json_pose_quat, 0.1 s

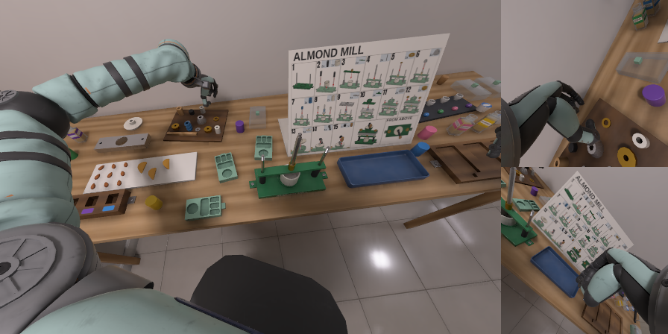R 442 -297 232, -2 -1 -100, 92 39 -2, 0, tips 18 37 68, 14 41 104, 5 37 62. L 631 330 101, -1 0 -100, -100 2 1, 20, tips 13 -17 90, 14 -62 92, 5 -37 63. Base. Head 17 46. Camera 172 24 468, 51 21 -84, 29 -96 -6
{"right": {"position": [0.442, -0.297, 0.232], "rotation": [0.005, -0.551, -0.835, 0.010], "gripper": 0.000, "thumb": [0.018, 0.037, 0.068], "index": [0.014, 0.041, 0.104], "middle": [0.005, 0.037, 0.062]}, "left": {"position": [0.631, 0.330, 0.101], "rotation": [0.004, 0.699, -0.715, -0.002], "gripper": 0.020, "thumb": [0.013, -0.017, 0.090], "index": [0.014, -0.062, 0.092], "middle": [0.005, -0.037, 0.063]}, "base": [0.000, 0.000, 0.000], "head": [0.299, 0.799]}

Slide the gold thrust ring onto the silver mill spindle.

{"right": {"thumb": [0.019, 0.038, 0.068]}, "left": {"position": [0.640, 0.342, 0.073], "rotation": [0.001, 0.708, -0.706, -0.001]}}
